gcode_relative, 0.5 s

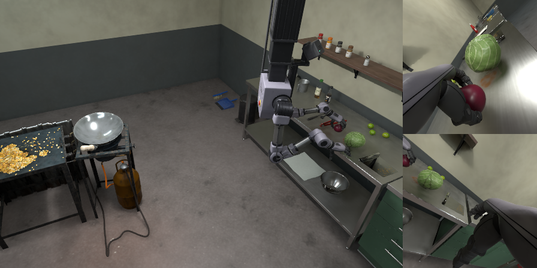R 458 -262 297, 34 0 -94, 91 25 33, 96, tips 15 -9 124, 26 102 125, 5 102 125, -16 102 122, -39 99 105. L 634 266 170, 34 2 -94, -81 52 -28, 62, tips 15 -10 124, 24 -86 125, 5 -87 125, -14 -81 122, -35 -81 110. Base. Camera -347 -1866 1595, -7 80 -59, 100 9 1

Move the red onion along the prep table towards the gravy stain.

T1 G91 G1 X0.0 Y0.0 Z0.0 A0.0 B0.0 C0.0 S96.0
T2 G91 G1 X-0.1 Y0.5 Z-32.6 A0.0 B0.0 C0.0 S47.3
